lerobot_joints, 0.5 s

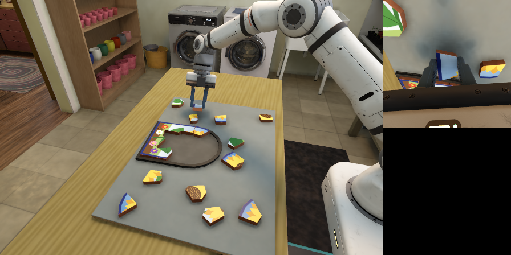R joints 33 50 71 19 70 34, 626 -262 55, 3 33 -94, -97 -23 -11, 35. Torso joints 492. Camera 423 511 539, 23 -77 -60, -96 -28 -1
{"j1.pos": 32.8, "j2.pos": 49.6, "j3.pos": 71.5, "j4.pos": 19.4, "j5.pos": 70.1, "j6.pos": 34.2, "grip.pos": 32, "t1.pos": 492.4}

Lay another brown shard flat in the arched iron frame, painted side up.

{"j1.pos": 21.4, "j2.pos": 39.1, "j3.pos": 87.0, "j4.pos": 14.2, "j5.pos": 58.5, "j6.pos": 12.9, "grip.pos": 29, "t1.pos": 492.4}
